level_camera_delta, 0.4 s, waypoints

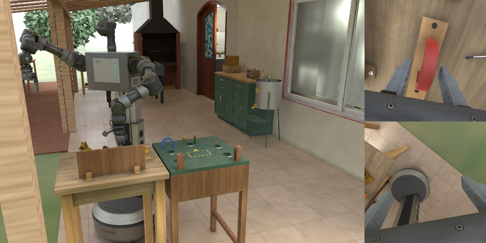R -980 342 1927, 0 100 0, -92 0 38, 110. L -375 674 1690, 0 100 0, -31 0 95, 45. Base. Camera 747, 0 28 96, 100 1 0

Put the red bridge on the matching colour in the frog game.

R500500500 L500500500500500500455
